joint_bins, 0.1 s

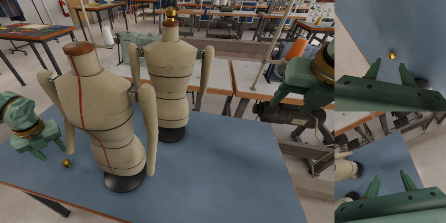R joints 134 65 -97 128 -131 120 45, 459 -301 339, 37 -17 -91, -42 -91 -1, 54. L joints 100 66 -102 98 -121 90 43, 506 395 102, 2 2 -100, 59 -81 0, 51. Torso joints 237. Base. Head -2 41. Camera 195 -2 558, 75 -2 -66, -3 -100 0

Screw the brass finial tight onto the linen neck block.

128 128 128 128 128 128 128 125 124 125 128 124 129 124 130 117 128 128 128 128 128 128
